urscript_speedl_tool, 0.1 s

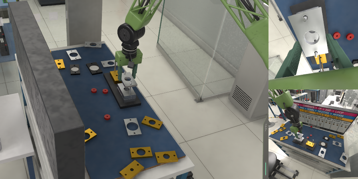R 44 848 1166, 0 100 1, -93 0 -36, 58. Base. Camera 973, 6 62 79, 100 -9 0

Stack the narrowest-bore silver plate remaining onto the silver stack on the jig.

speedl(in_tool([0.006, -0.003, 0.121, 0.00, 0.00, 0.00]), a=5)
rq_move(138)
set_base([0.000, 0.000, 0.00])
